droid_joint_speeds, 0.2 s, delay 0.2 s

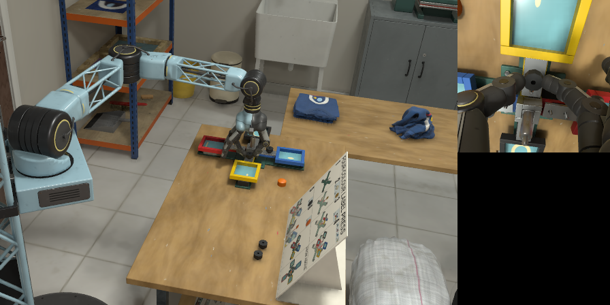R joints -53 87 -88 90 88 86 172, 796 125 72, 3 -2 -100, -87 49 -4, 20, tips 0 -23 175, 30 95 176, 0 20 177, -30 94 176. Torso joints 544. Base. Camera -27 -1409 1117, 37 77 -52, 92 -39 7

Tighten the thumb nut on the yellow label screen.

[0.02, 0.00, 0.00, -0.02, -0.01, 0.00, -0.01, 0.96, 0.000, -0.091, 0.035, 0.000, 0.000, 0.000, 0.000, 0.140, 0.065, 0.000, 0.000, 0.000, 0.000, 0.000, 0.000, 0.00]
